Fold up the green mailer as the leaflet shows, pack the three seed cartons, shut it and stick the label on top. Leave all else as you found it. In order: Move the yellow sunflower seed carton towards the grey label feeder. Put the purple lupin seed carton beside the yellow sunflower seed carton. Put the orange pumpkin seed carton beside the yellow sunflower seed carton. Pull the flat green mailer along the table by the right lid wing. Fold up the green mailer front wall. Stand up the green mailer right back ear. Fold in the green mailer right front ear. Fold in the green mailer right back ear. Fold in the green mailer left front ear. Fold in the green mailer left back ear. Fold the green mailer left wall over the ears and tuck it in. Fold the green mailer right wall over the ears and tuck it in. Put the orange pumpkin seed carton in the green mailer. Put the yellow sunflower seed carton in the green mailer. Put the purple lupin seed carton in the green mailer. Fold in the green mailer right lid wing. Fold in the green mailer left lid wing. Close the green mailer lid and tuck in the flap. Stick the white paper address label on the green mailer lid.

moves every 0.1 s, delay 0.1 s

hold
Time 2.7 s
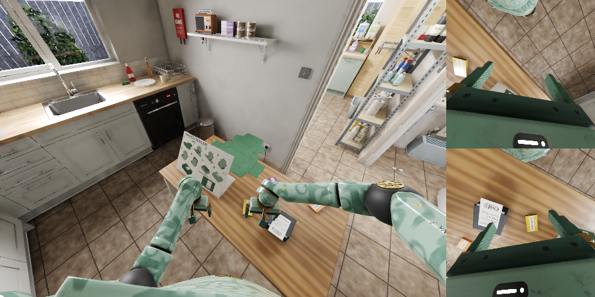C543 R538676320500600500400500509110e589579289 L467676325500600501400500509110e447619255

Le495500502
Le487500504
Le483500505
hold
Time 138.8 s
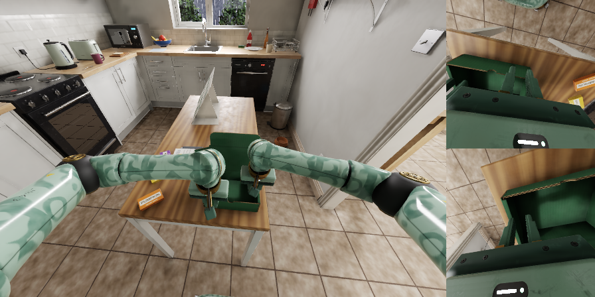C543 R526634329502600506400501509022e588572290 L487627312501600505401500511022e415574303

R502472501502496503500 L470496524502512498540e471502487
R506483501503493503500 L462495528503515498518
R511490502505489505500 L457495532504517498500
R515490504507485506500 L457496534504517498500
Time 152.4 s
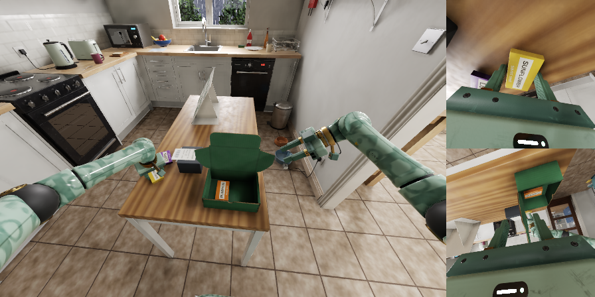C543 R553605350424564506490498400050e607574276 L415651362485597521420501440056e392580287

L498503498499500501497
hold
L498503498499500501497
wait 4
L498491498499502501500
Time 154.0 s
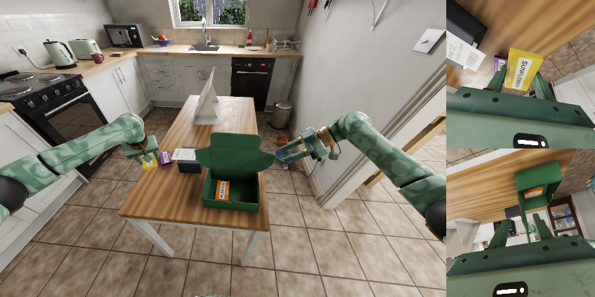C543 R553605350424564506490498400050e607574275 L419623358489596524410500457054e384569286

L545499473500509500500
L547502472500509500500
L547503471499509500500
L547503471499509500500
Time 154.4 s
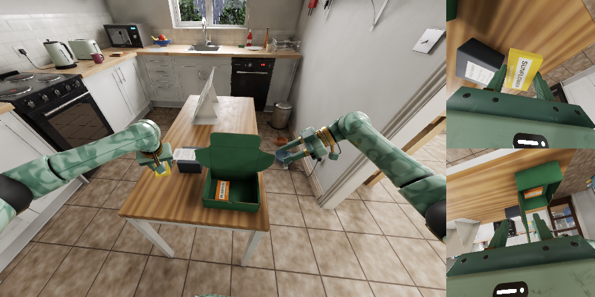C543 R553605350424564506490498400050e607574275 L438622347492596525405500470054e386571287

L548502472500509499500
L549501478500508499500
L551501485500508500500
L553500492500508500500
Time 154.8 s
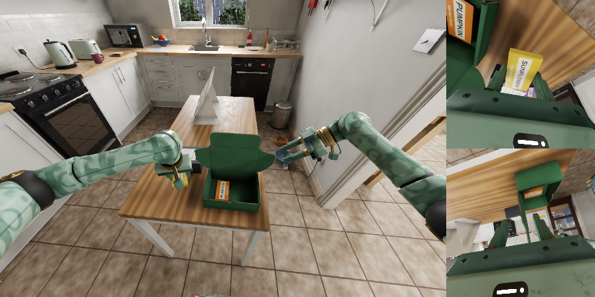C543 R553605350424564506490498400050e607574276 L458623337495597526402500481054e394574291

L555500495499508500500
L555499497499507500500
L554499498500507499500
L555499498501507499500
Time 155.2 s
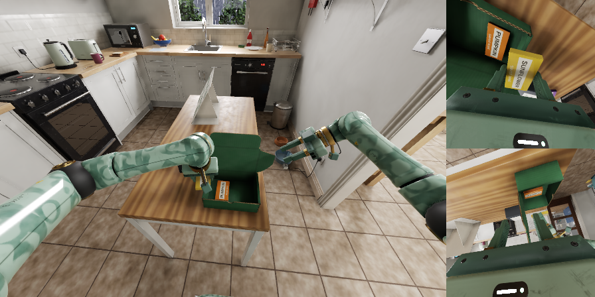C543 R553605350424564506490498400050e607574275 L481623335497597525400499492054e411576300

L554499497501508500500
L554499497500508500500
L553500498500507499500
L548505499500506499500
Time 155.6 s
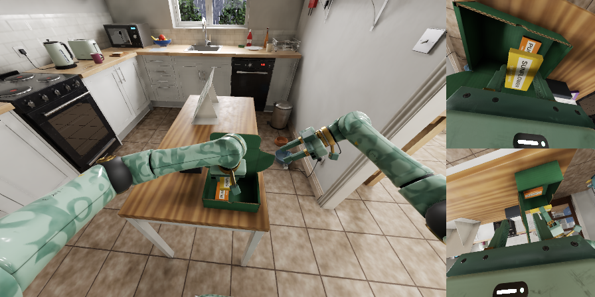C543 R553605350424564506490498400050e607574275 L504623335500597525400499503054e431577305

L539512501500505499500
L521525503500504499500
L504537505
L496541504
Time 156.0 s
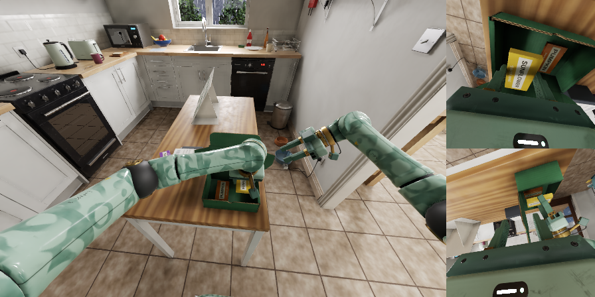C543 R553605350424564506490498400050e607574275 L517631336502597525400500510054e446579303

L497539502
L498533500501500500500
L499527499
L499518500
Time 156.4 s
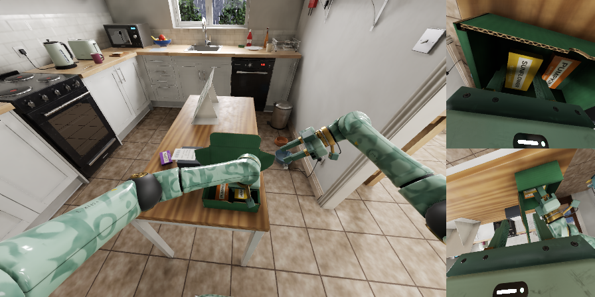C543 R553605350424564506490498400050e607574275 L517647336502597525400500510054e447587298

L499511500
hold
L499501499500500500516
hold
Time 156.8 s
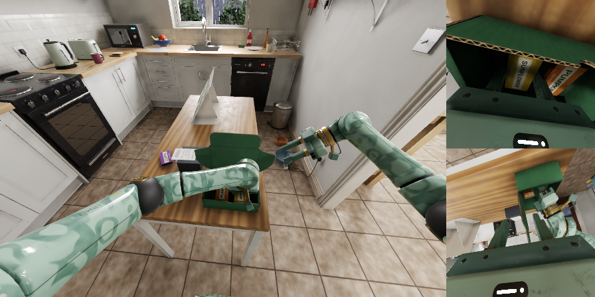C543 R553605350424564506490498400050e607574275 L517650336502597526400500510054e448588298

hold
L500500500
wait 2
L500477500
L500454500
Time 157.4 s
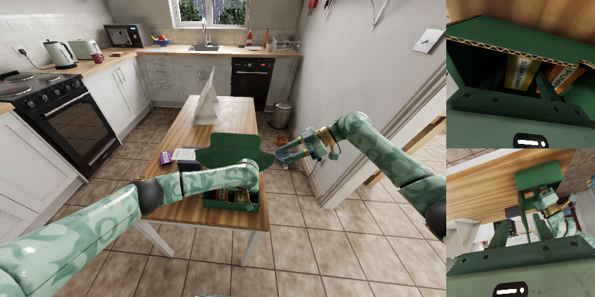C543 R553605350424564506490498400050e607574275 L516650336502597525400500510070e448588298

L500443500
L498447500500500500520
L490464500501500500500
L478485500
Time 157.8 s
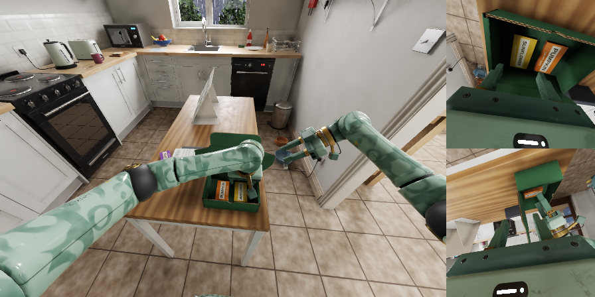C543 R553605350424564506490498400050e607574275 L516628336503597526401500510070e445581302

L463496501502500500500
L453497501503500500500
L447496500503500500500
L446497499503500500500
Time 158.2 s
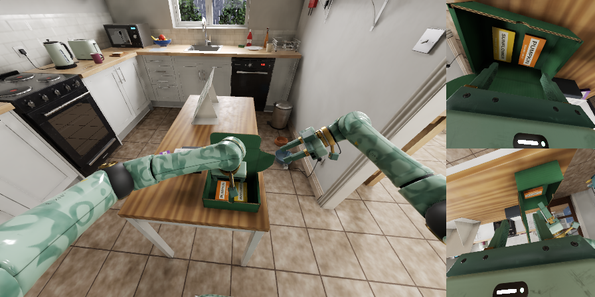C543 R553605350424564506490498400050e607574275 L500626336503596529401500510090e431580303

L446497499503500500500
L446497500503500500500
L446497500503499500500
L446497500503499500500
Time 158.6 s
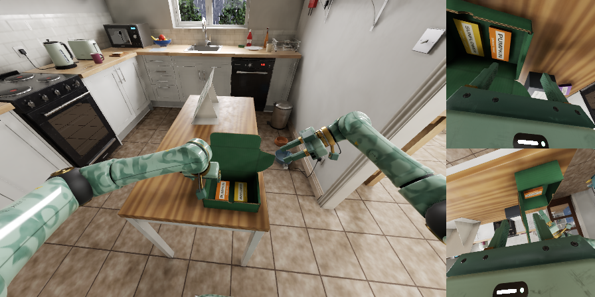C543 R553605350424564506490498400050e607574275 L478625336504594534401500510090e409579298

L448497501503500500500
L449498505503500500500
L451499513503500500500
L453500522503500500500
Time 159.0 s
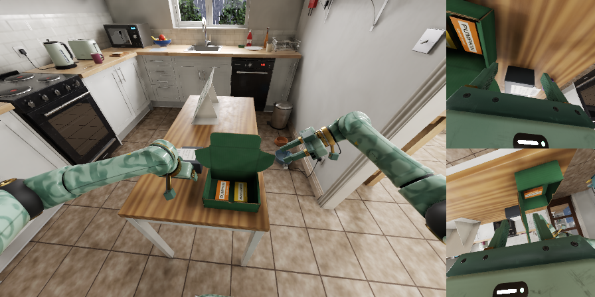C543 R553605350424564506490498400050e607574275 L456624338504592538400500510090e390576287

L456501527503500500500
L456500529503500500500
L456500530503500500500
L455500530504500500500
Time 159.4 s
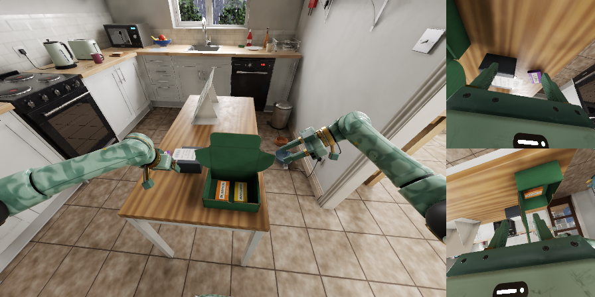C543 R553605350424564506490498400050e607574275 L435624351505590542401500510090e379571278

L456501529504500500500
L457501529504500500500
L461502531504500500500
L468505533504500500500
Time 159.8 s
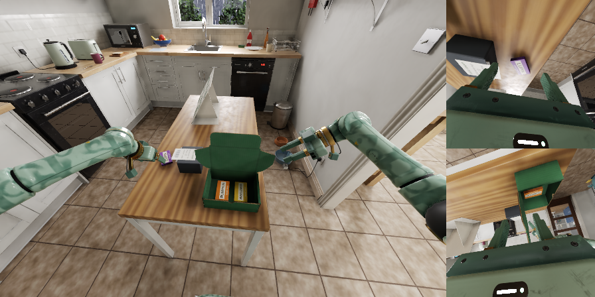C543 R553605350424564506490498400050e607574275 L417625364505588547401500511090e377569276

L486512538503500500500
L503518542503500500500
L512521546504500500500
L514520545504500500500
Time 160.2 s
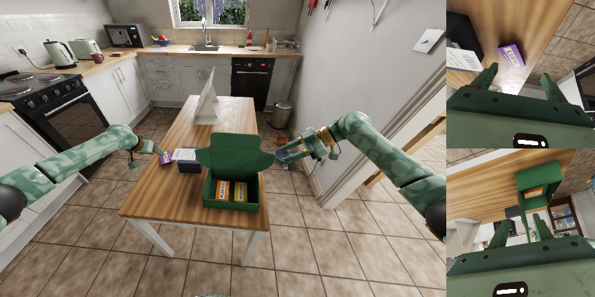C543 R553605350424564506490498400050e607574275 L413630379505586550401500511090e383573282

L513517536503500500500
L510512525502499500500
L506505513502499500500
hold
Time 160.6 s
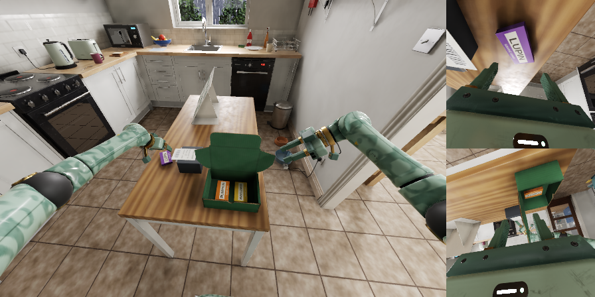C543 R553605350424564506490498400050e607574275 L417637392505584553401500510090e398577293

L502500500
hold
hold
hold
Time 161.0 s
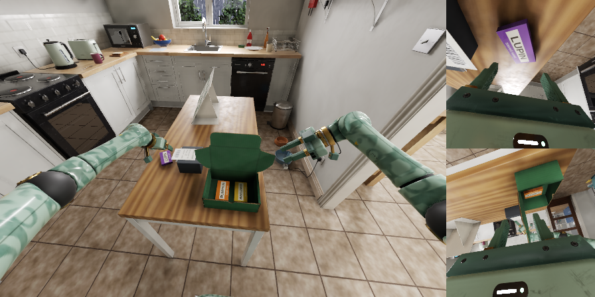C543 R553605350424564506490498400050e607574275 L418637393505584554401500510090e400578294

hold
L501509500
L502519501
L502524501500501500500
L502523501
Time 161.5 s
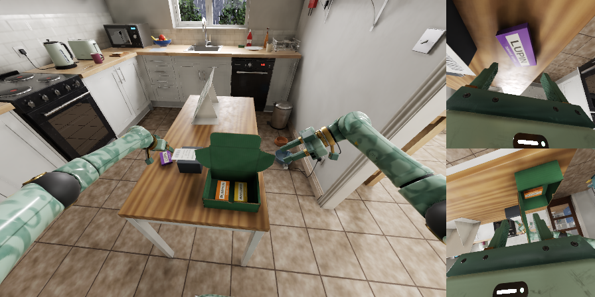C543 R553605350424564506490498400050e607574275 L418641393505584554401500510090e402579294

L501518500
L499513499
L495507498
L490502497
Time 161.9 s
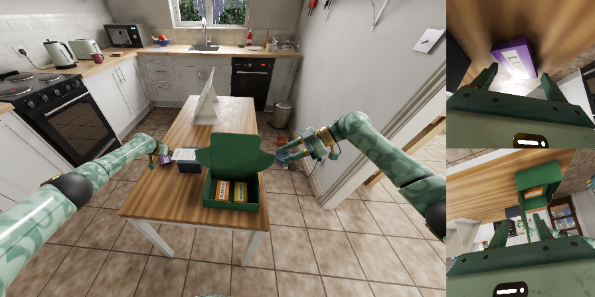C543 R553605350424564506490498400050e607574275 L419649394506584554401500511090e407582295

L486499495
L485499493
L485499492
L486500493
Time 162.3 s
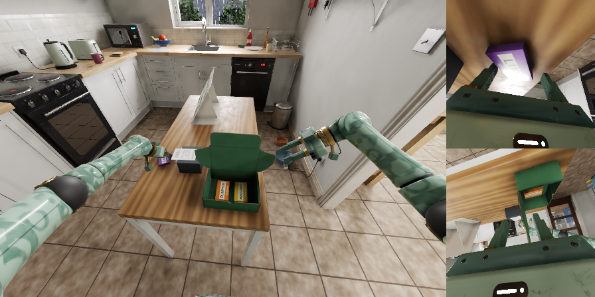C543 R553605350424564506490498400050e607574275 L413650391505584554401500511090e402582292

L491500495
hold
hold
hold
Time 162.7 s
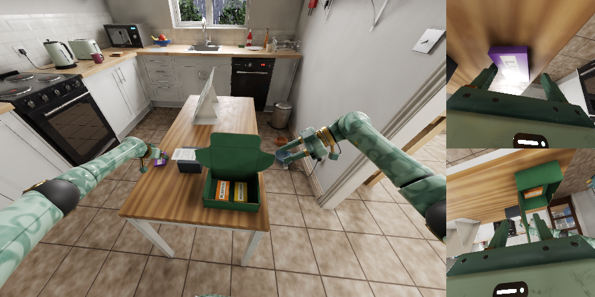C543 R553605350424564506490498400050e607574275 L410650390506584554401500511090e400582291

L502499498498494500497
L503500496495487500500e504495505
L505500495494484499497
L505500494493483499500
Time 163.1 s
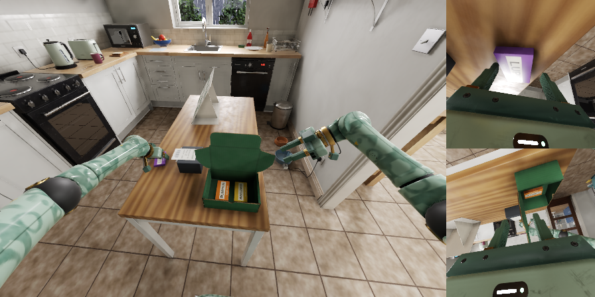C543 R553605350424564506490498400050e607574275 L411650389500586550400500499084e401581292

L506500493493484500497
L505500494494485500500
L503500496497491500497
L501500499499497500500
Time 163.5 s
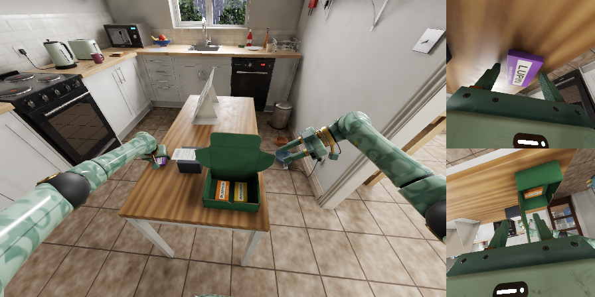C543 R553605350424564506490498400050e607574275 L413650387490591541403500476078e406580295

L500500499500500500497
L500500500500500500500
L500500500500500500497
hold
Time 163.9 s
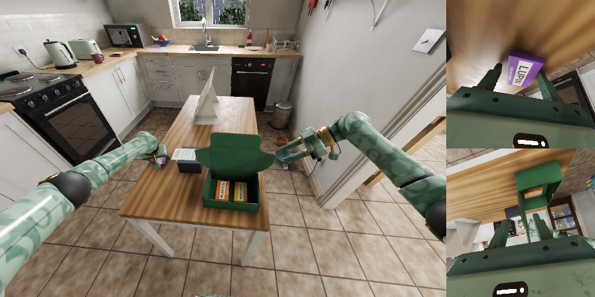C543 R553605350424564506490498400050e607574275 L413650387490591541403500476072e406581295

L500500500500500500497
hold
L500500500500500501497
hold
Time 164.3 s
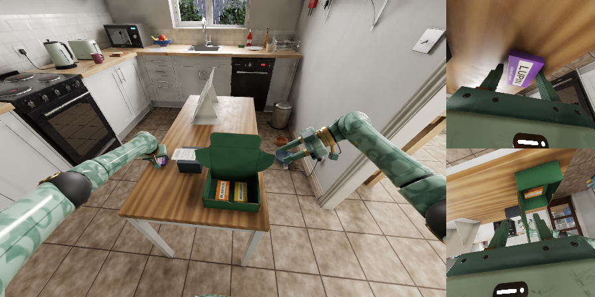C543 R553605350424564506490498400050e607574275 L413650387490591541403500476066e406580296

L500500500500500500497
hold
L499500499500500500497
hold
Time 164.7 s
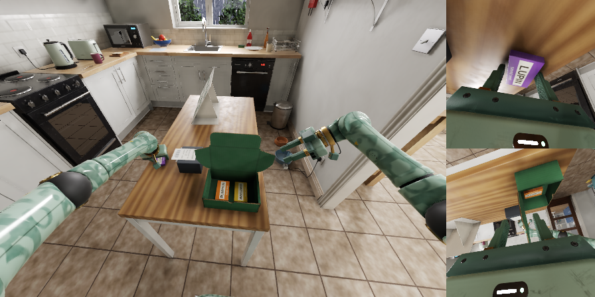C543 R553605350424564506490498400050e607574275 L413650387490591541403500476060e406580295

L500500499500500500497
hold
L500500500500500500497
hold
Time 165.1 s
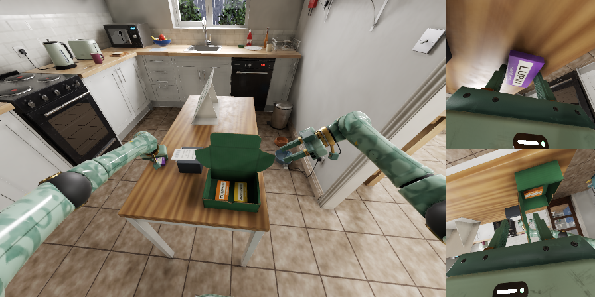C543 R553605350424564506490498400050e607574275 L413650387490591541403500476055e406581295

L499500500500500500497
hold
hold
L500500499500500501497
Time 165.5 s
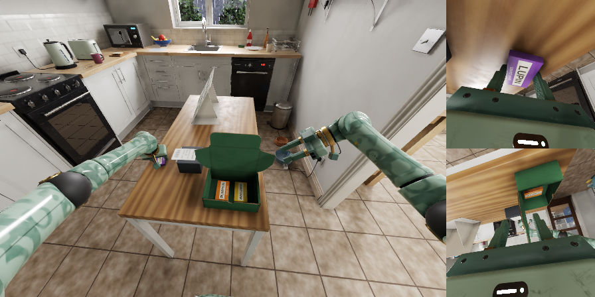C543 R553605350424564506490498400050e607574275 L413650387490591541403500476054e406580295

hold
hold
L500488500500501500500
L500475500500502500500
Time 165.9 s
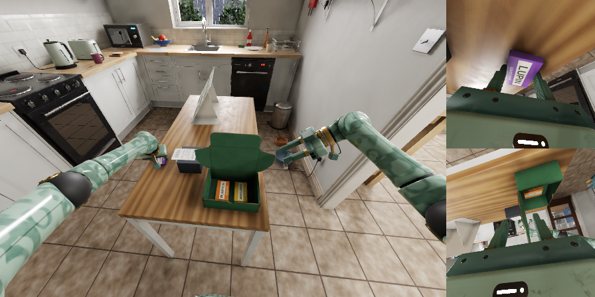C543 R553605350424564506490498400050e607574275 L413650386490591541403499476054e406580295

L499459500500503500500
L500451499500504500500
L501447499500504500500
L505452496500504499500
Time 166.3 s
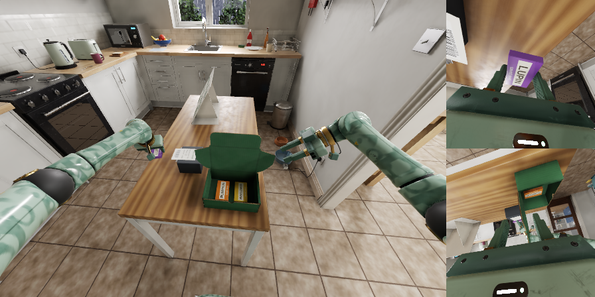C543 R553605350424564506490498400050e607574275 L413633386491590542402499481054e399576294

L514466484500504499500e482488494
L524484472499504500500e482495489
L531495463499504500500e483500486
L534500460500505500500
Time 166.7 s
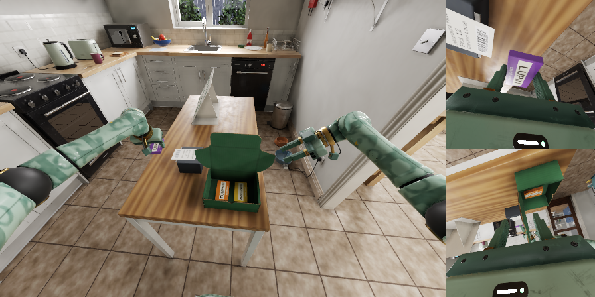C543 R553605350424564506490498400050e607574275 L422621376494591542401500488054e390571290

L536502458500505500500
L535503458499504500500
L536502458499504499500
L536502458499504499500
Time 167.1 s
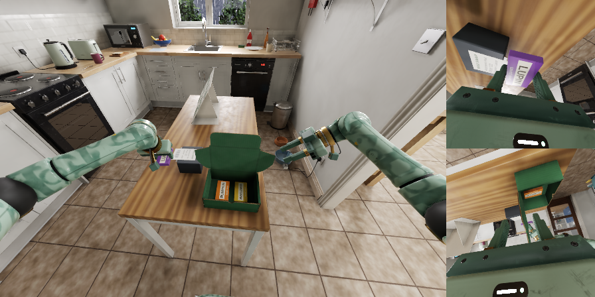C543 R553605350424564506490498400050e607574275 L437622359497591542400500494054e386573285

L536502458500505500500
L537502459500505500500
L537502462499504500500
L540502466499504500500
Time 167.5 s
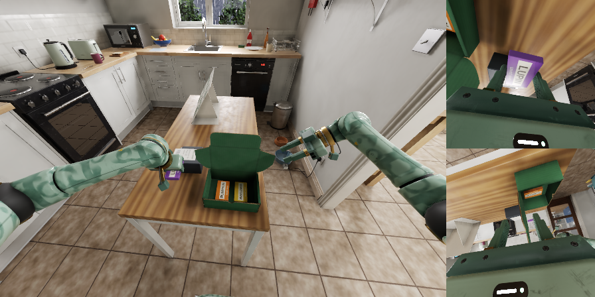C543 R553605350424564506490498400050e607574275 L450623344499590543400499500054e387575285

L546501478500504499500
L551500490500503499500
L553499497499503500500
L554499499499503500500
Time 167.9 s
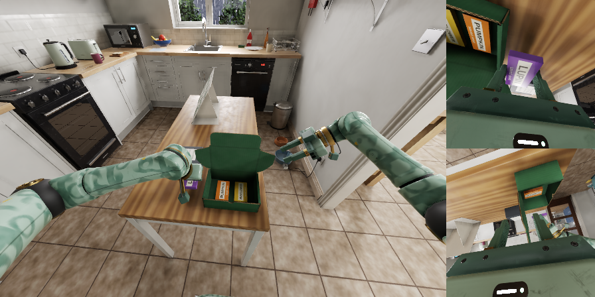C543 R553605350424564506490498400050e607574275 L469624336502591542400500505054e397580290

L554500500500503500500
L551503500500503500500
L540514502
L527528504
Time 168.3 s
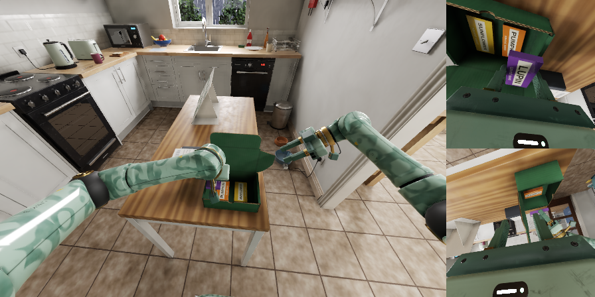C543 R553605350424564506490498400050e607574275 L493626337503591541400499509054e421584299

L513536504501501499500
L505538502
L500534500
L499528500e500508495
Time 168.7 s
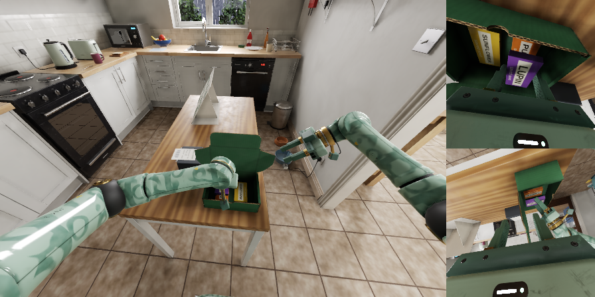C543 R553605350424564506490498400050e607574275 L497639338504591542400500509054e425589296

L499518500
L499510499
L499504499
L499501499500500500516
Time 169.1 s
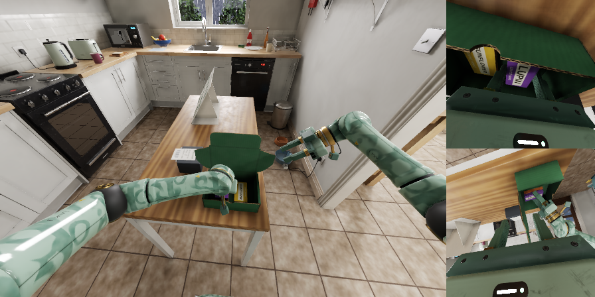C543 R553605350424564506490498400050e607574275 L497646338504591542400500510054e425592295

hold
hold
hold
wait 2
L500481500
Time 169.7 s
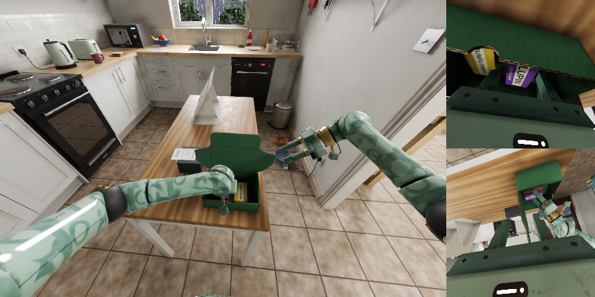C543 R553605350424564506490498400050e607574275 L497646338504591542400500510070e425592294

L500462500
L500452500
L499455500500501500497
L495469501501504499500
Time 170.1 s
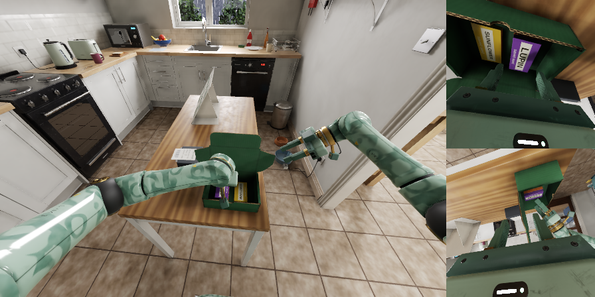C543 R553605350424564506490498400050e607574275 L497629338505591542401500510069e424586298

L489486500501507498497
L482494499502512497497
L478494499503516496497
L476492498504518496497
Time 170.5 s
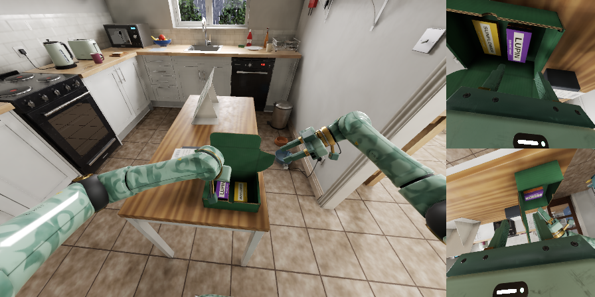C543 R553605350424564506490498400050e607574275 L491625338513589543403503523063e417585297

L475493498504519495497
L475493498503519495497
L475492498503519495497
L477491501503518495497e464484482
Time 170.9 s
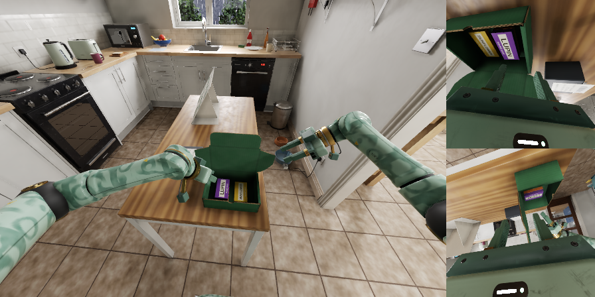C543 R553605350424564506490498400050e607574275 L481622337531586542413507549057e398582290

L478490504504519495497
L479489508504519496497
L480489510503519496497
L481487511503519495500
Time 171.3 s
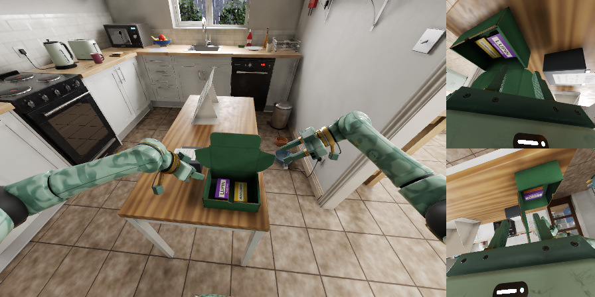C543 R553605350424564506490498400050e607574275 L472618339547581535430509571051e385576283

L480487511504519495500
L480487510504519495500
L480487510504519495500
L480487510504519495500
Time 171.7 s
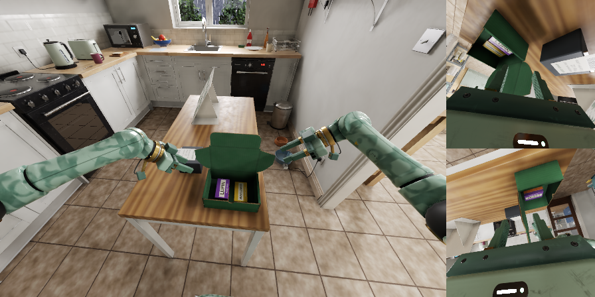C543 R553605350424564506490498400050e607574275 L462612345562575523456509589051e379570279

L483489510504519495500
L492489513504519495500
L501490517504519495500
L507492520504519495500
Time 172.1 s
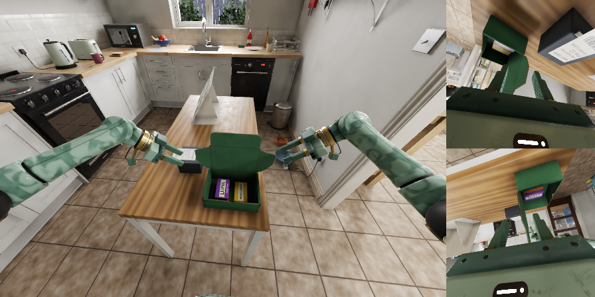C543 R553605350424564506490498400050e607574275 L458608350571570511479507597051e380570281

L510493520503518496500
L509494516503514497500
L507496512503510497500
L504498506501505499500
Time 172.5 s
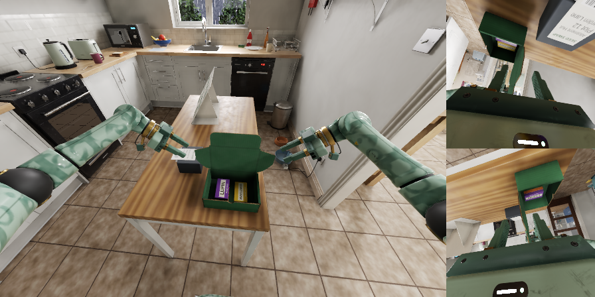C543 R553605350424564506490498400050e607574275 L461605358576564495504502600051e394572292

L501499501500502500500
hold
hold
R494504500500500500494 L506504499500500500493
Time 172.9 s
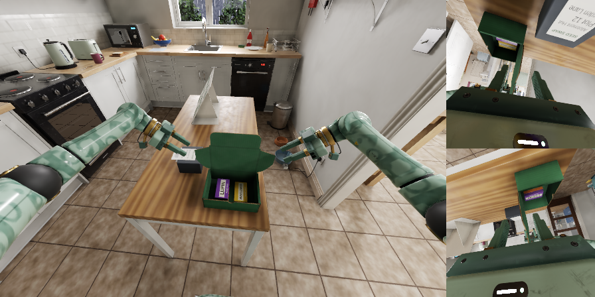C543 R553605350424564506490498400050e607574275 L462605358576564494506502600051e395572294

R488510501 L512510499
R482515501 L518515498
R479517501 L521517498501500500500
R477518501501500500500 L523517497
